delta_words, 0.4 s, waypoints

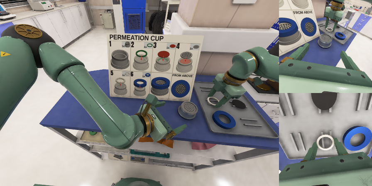R 372 382 303, -1 100 -1, 7 -1 -100, 55. L 121 330 191, 81 38 45, 48 0 -88, 104. Base. Camera 1307, 0 74 67, 100 0 0

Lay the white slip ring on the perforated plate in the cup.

R left 4 up 26 near 1 ccw 1 close 6
